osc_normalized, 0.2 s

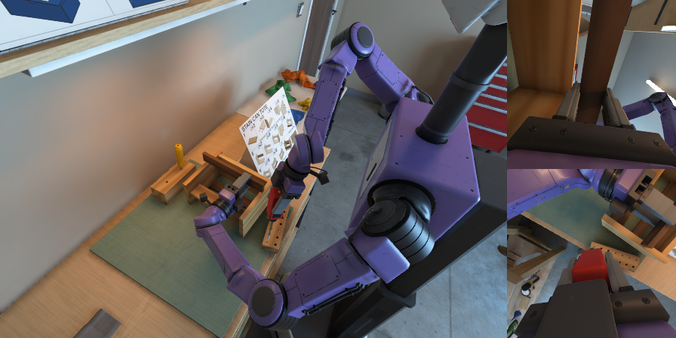R 334 146 266, 20 16 -97, 63 -78 0, 46. L 478 49 186, -11 -99 10, 2 10 99, 39. Base. Camera 218 633 874, 27 -66 -70, -89 -45 9

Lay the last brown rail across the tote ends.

[0.000, 0.000, 0.000, 0.000, 0.000, 0.000, 0.23, 0.000, 0.000, 0.000, 0.008, -0.009, 0.001, 0.38, 0.000, 0.000, 0.000]
